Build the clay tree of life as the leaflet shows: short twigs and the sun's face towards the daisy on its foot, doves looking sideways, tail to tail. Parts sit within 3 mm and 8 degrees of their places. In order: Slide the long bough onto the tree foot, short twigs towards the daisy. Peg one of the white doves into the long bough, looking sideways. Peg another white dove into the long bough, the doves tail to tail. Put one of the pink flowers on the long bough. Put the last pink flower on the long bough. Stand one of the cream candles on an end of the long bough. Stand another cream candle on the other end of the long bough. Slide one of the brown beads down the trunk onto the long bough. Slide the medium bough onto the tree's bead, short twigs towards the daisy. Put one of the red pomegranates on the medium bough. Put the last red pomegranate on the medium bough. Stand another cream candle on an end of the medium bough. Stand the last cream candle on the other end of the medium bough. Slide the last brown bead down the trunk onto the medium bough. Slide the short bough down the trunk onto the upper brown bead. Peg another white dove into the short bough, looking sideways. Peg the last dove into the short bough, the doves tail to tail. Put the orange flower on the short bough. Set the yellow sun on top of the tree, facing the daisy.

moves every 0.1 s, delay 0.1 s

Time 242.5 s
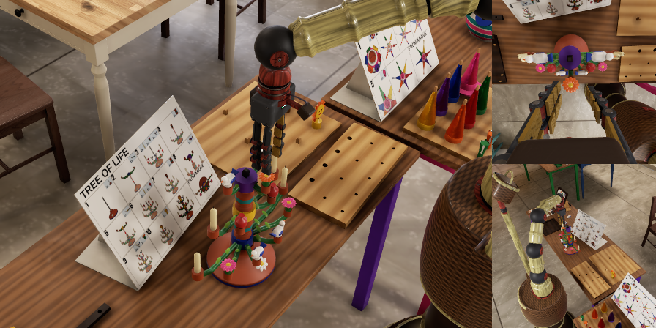C543 R522745524502600501558498582047e623649533

R526514539500487501500
R528516541500486500500
R528516542501486500500
R526517543501485500500
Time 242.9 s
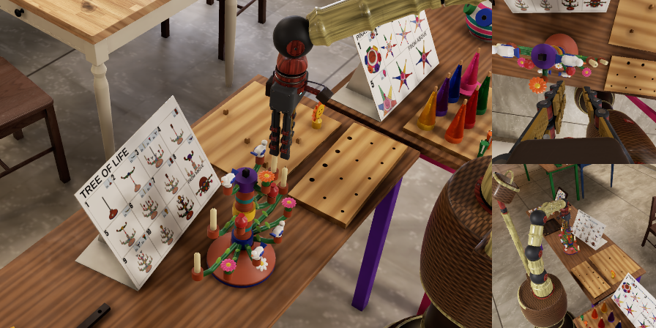C543 R532750540501600500541499591031e631646539

R525517543501485500500
R524517544500485500500
R522516545500485500500
R520516546501486500500
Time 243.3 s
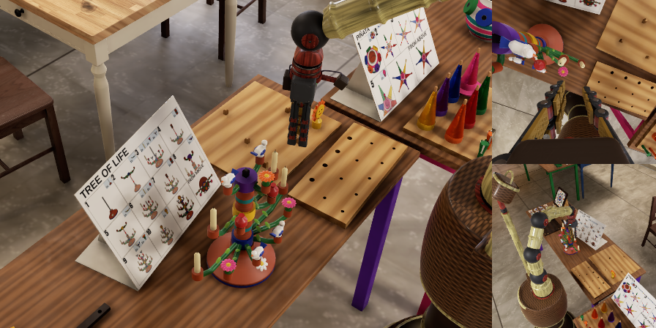C543 R542758559501600500519500598031e636645545

R518517547501486500500
R516517548501485500500
R515517548501485501500
R514517548501485501500
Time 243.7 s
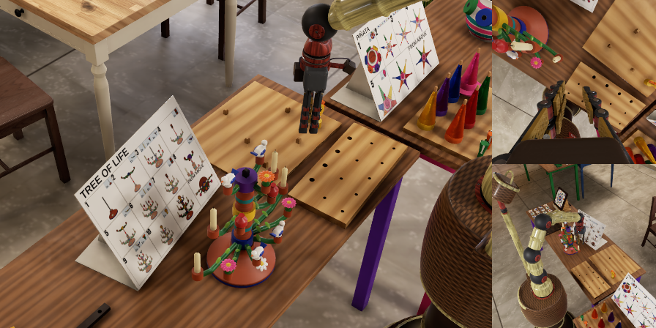C543 R550766580501600500497500600031e636646551

R514517548502485500500
R514517548502485500500
R514517548501485500500
R513517549501485500500
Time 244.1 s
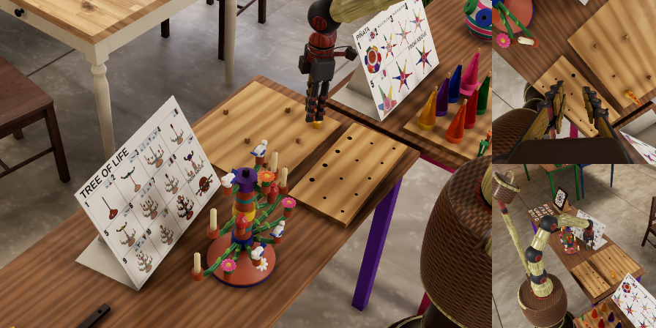C543 R555775601500600500474500597031e634649560

R513517549501485500500
R514517548501486500500
R514517548501486501500
R513517548501485501500
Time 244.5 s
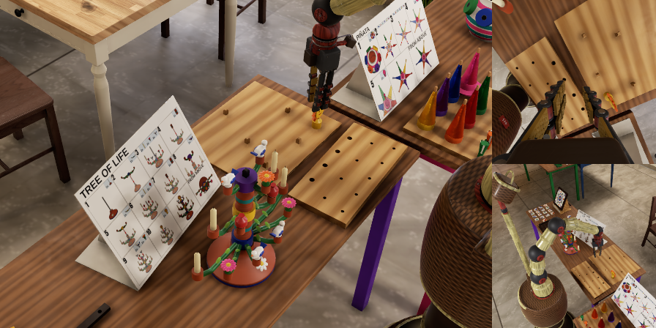C543 R561783622501600499453501588031e630654571

R513517549502485500500
R513517549502485500500
R513516548501485500500
R513516547501486500500
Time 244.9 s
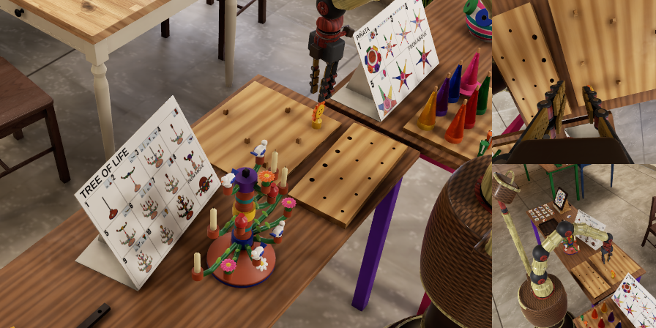C543 R566791643500600499434501575031e627661584

R511519539502488500500
R507525526502492500500
R503525513501496500500
R502520504
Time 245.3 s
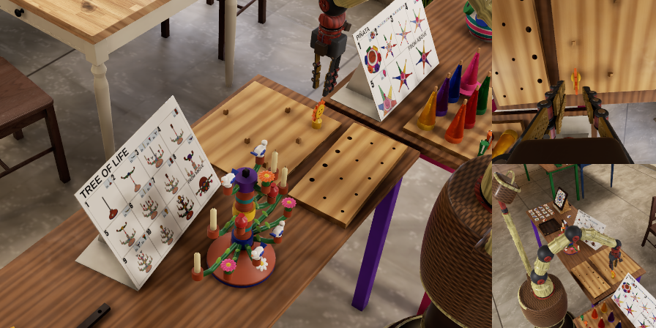C543 R570801660501600499422501562031e625669595

R500512500
hold
hold
hold
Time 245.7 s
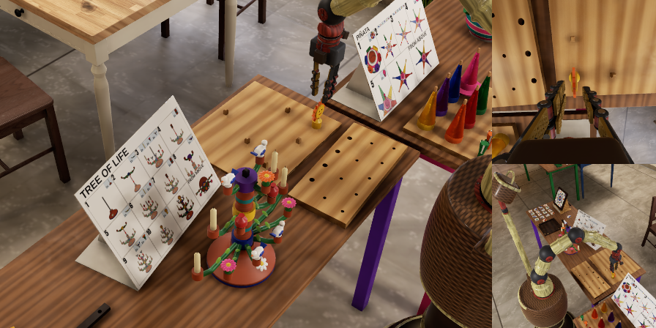C543 R570807661501600499421501562031e624673598

hold
R501505500500500501500
R501512499
R502520499501500501500
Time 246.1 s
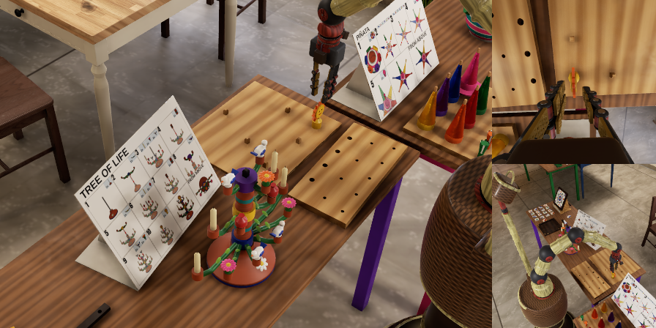C543 R570808661501600500421501562031e624673598

R501524499
R502525499
R501521500
R501515500
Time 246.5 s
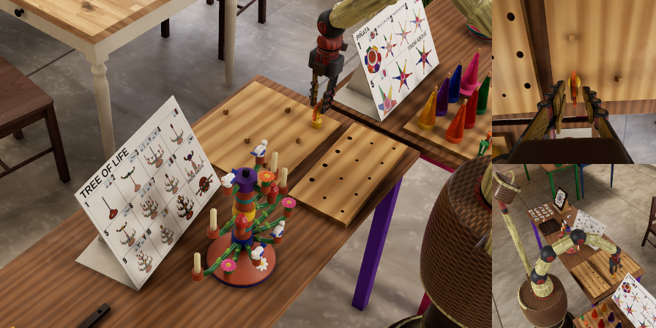C543 R570818661500600500421500562031e621678601

R502510499
R501504499
hold
hold
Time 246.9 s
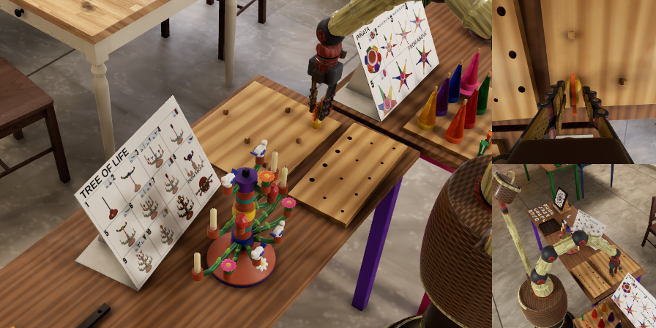C543 R570824661500600500421500562031e620682603

R502499500500500500476
hold
hold
hold
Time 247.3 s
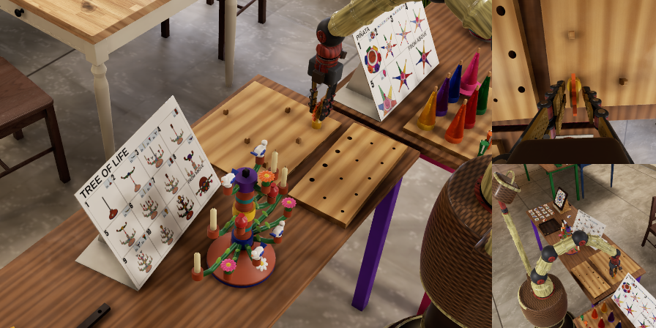C543 R570824661500600500421500562031e620682603

R501498499
hold
hold
hold
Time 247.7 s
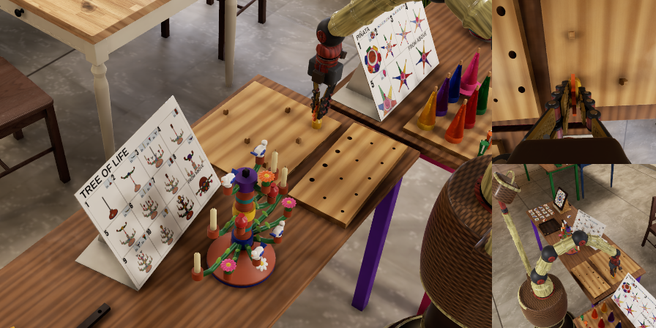C543 R570824661500600500421500562014e620682603

hold
hold
hold
hold
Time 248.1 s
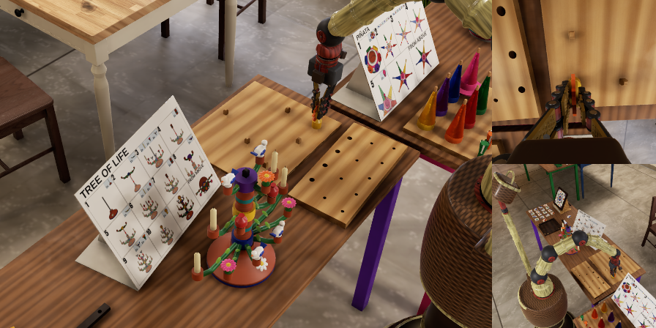C543 R570824661500600500421500562013e620682603

hold
hold
R501492500
R501484500
R501474500
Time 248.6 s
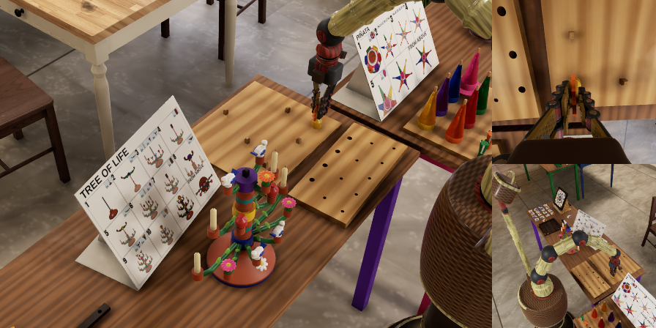C543 R570823661500600500421500562013e620681602

R500468498
R496464492
R491462484
R484466473
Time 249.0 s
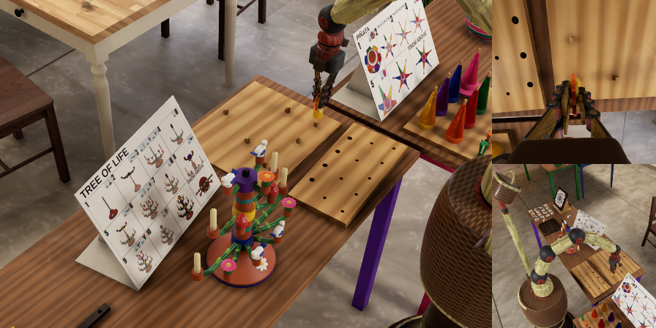C543 R570811659499600501421499562013e623674598

R478472464499500500500
R476475460
R476474460499499500500
R476474460
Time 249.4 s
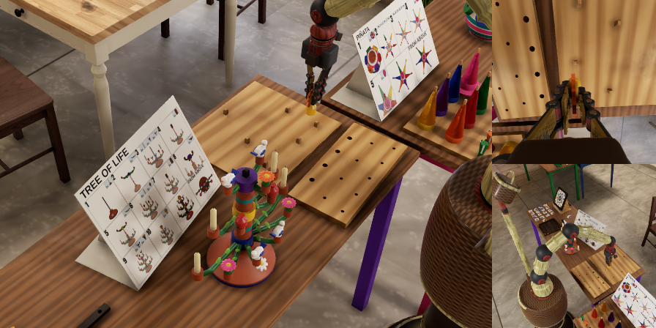C543 R561798645500600501421499562013e623666587

R477474459
R477474460
R476474460
R476474460
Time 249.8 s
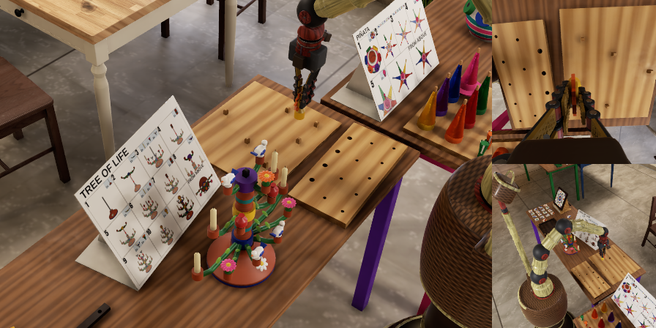C543 R550788627500600501421499561013e622660576

R476474460
R476474460
R477474460
R477474460
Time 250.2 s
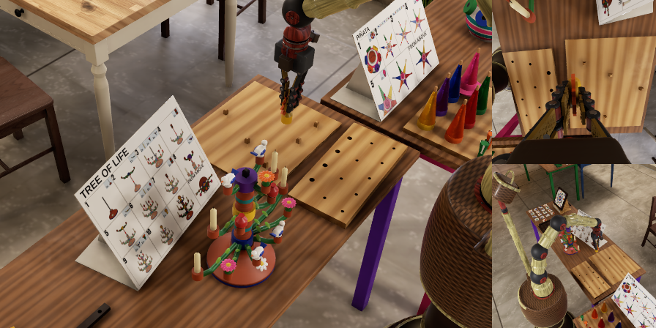C543 R539777610500600501421499561013e621656567

R476473460499499501500
R476474460
R477475460
R477474460499500500500
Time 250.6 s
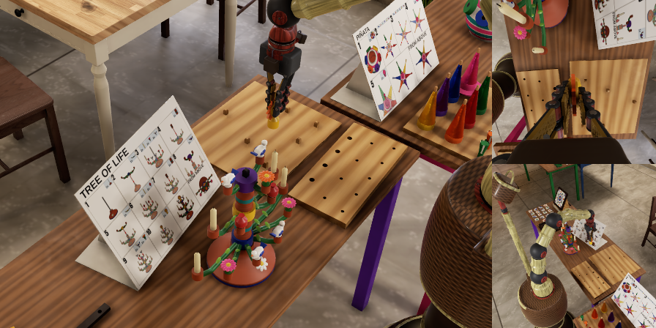C543 R528766592499600501420499560013e619654559

R477474460
R476473460
R477474460
R477474460
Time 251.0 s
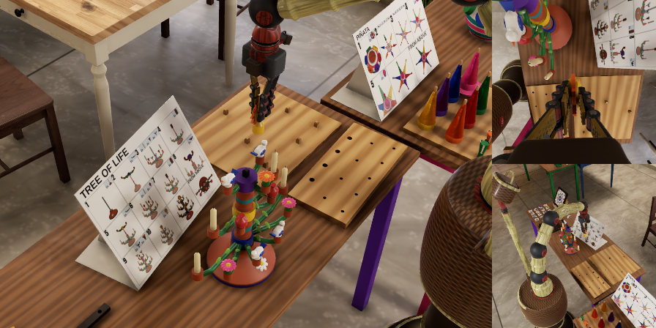C543 R517756574500600501420499561013e616654552

R478474460499499501500
R482474459
R488475456
R497475454
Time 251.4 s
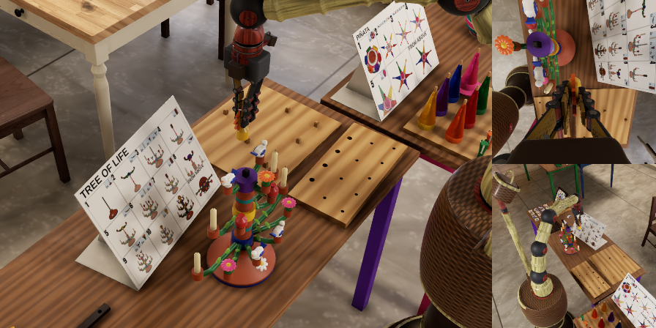C543 R507745557499600501420499560013e611655545

R505477453
R510480457499500500500
R512486464
R509502477
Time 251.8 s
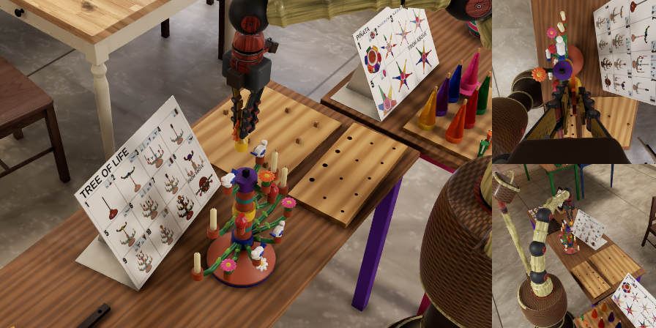C543 R508736536499600501420499560013e614653538

R505516489
R502519496
R501515499
R503507500
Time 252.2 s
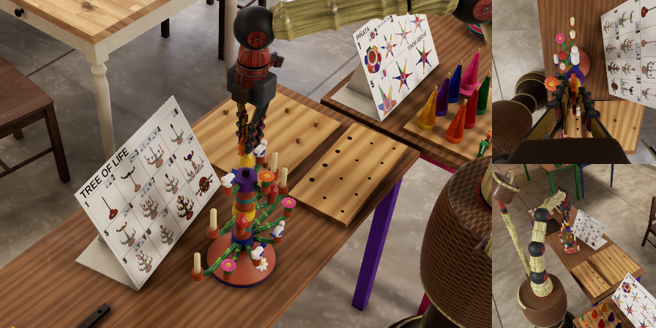C543 R510741530499600500420500560013e614653535

R503500500
hold
hold
hold
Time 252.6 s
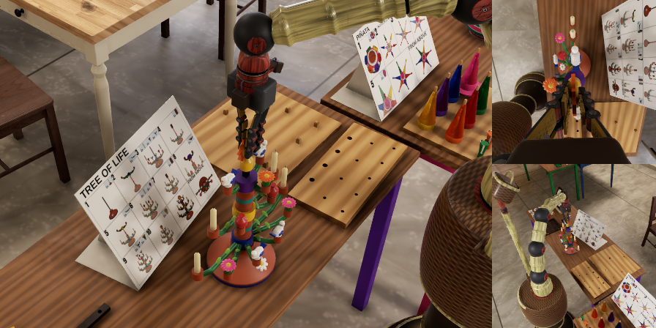C543 R510743530499600500420500560013e614653535

R501500501
R502501501
R502502502
R502502502500499500500
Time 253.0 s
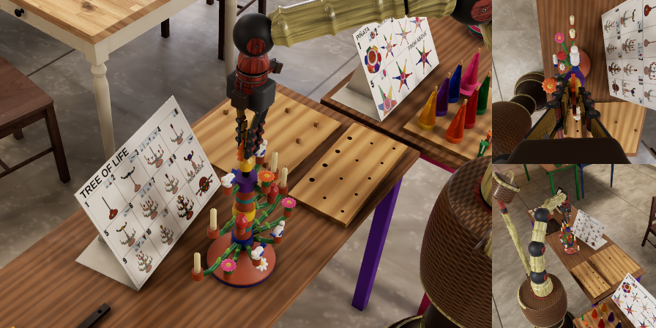C543 R510744530499600500420500560013e614653535

R502503501
R502503500500500500500
R502503500
R502503500
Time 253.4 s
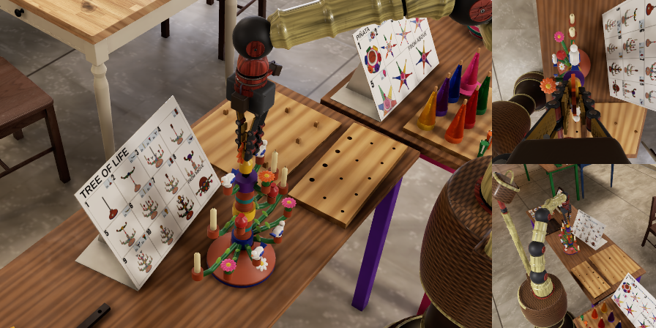C543 R510746530500600500420500559013e613654536

R502504500
R502504500
R501504500
R502503500
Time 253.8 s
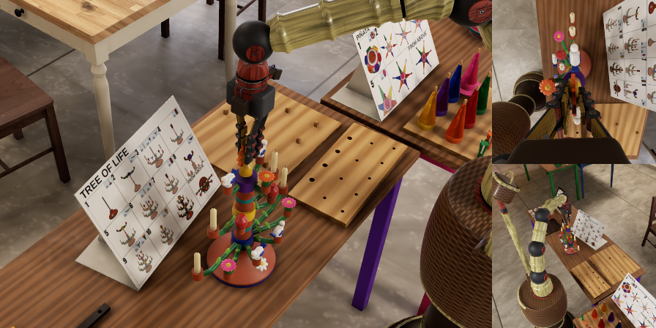C543 R510748530500600500420500560013e613654536

R502503501
R502502501
hold
hold
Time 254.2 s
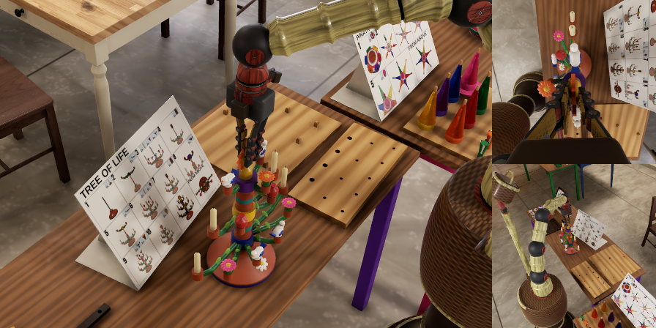C543 R510750530500600500420500560013e612655536

R501499500500500500512
hold
hold
hold
R502499500
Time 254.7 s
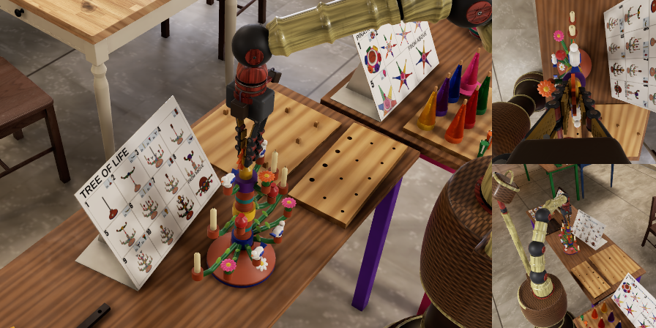C543 R510750530500600499420500560016e612655536

hold
R503494500
R502487500
R502474500
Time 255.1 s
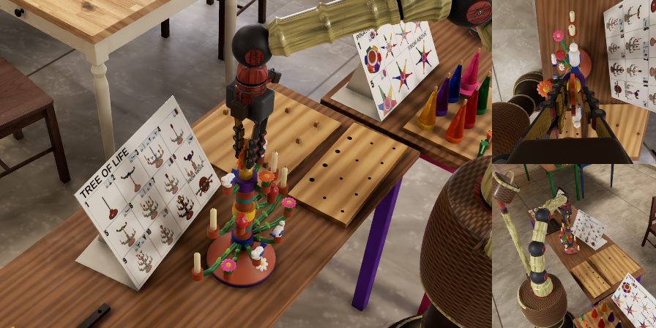C543 R510750531500600500420500560025e612655536

R502461500
R505457500
R509464500
R521475500500500500540
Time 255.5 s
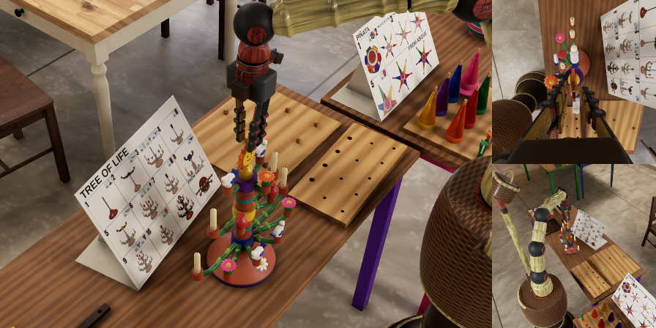C543 R510736531499600500420500560025e615652536

R536485501500500500540
R548490501500500500540
R551490501500500499540
R543492501500500499540
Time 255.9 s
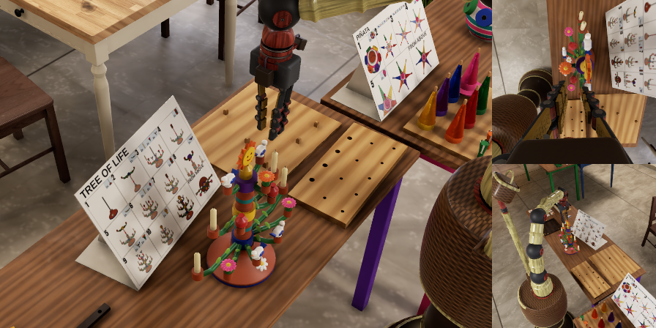C543 R524729531499600500420499560026e629645536

R529495501500500499540
R515498501500500499540
R505499500500500499540
R502499500500500499533
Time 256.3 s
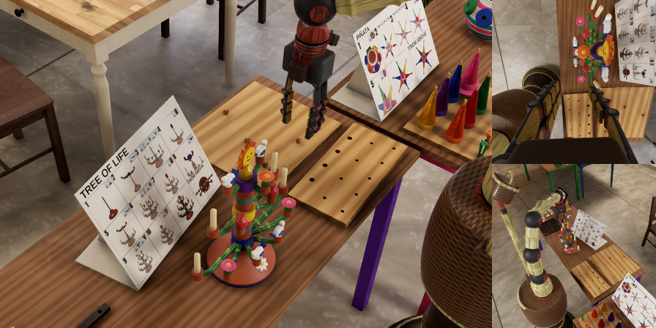C543 R537727531499600499420499560057e641640537

hold
R503497500
hold
hold
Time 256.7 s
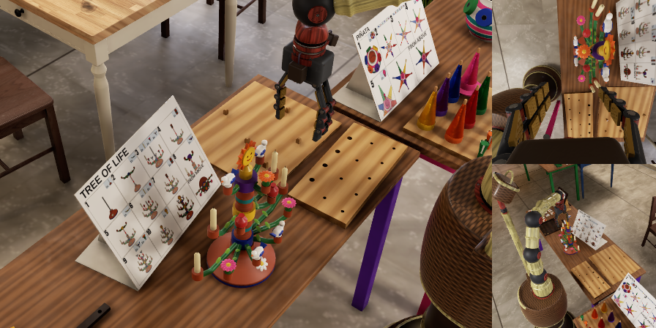C543 R537727531500600499420500560090e641640537

hold
hold
hold
hold
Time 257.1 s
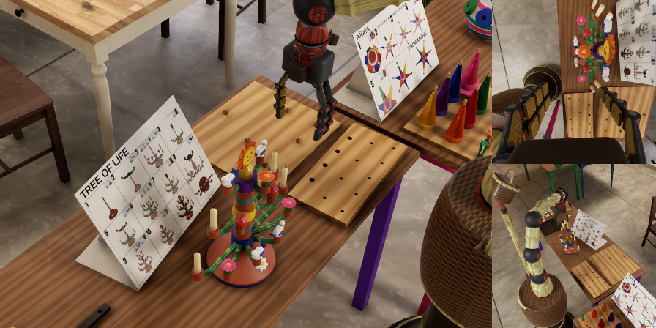C543 R537727531500600499420500560090e641640537

hold
hold
hold
hold
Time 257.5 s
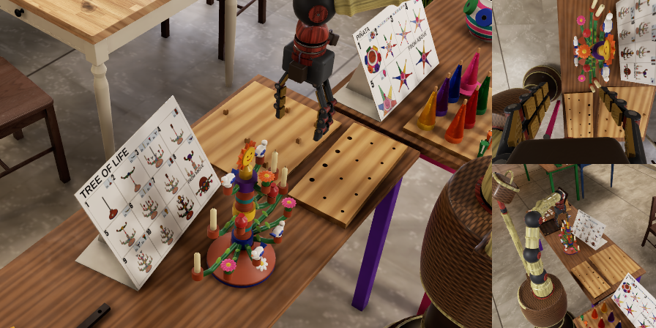C543 R537727531500600499420500560090e641640537

hold
hold
hold
hold
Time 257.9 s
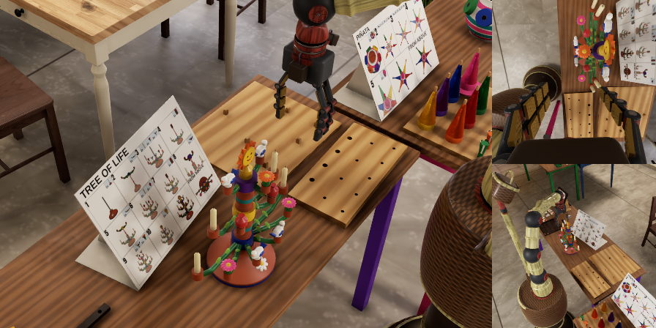C543 R537727531500600499420500560090e641640537

done
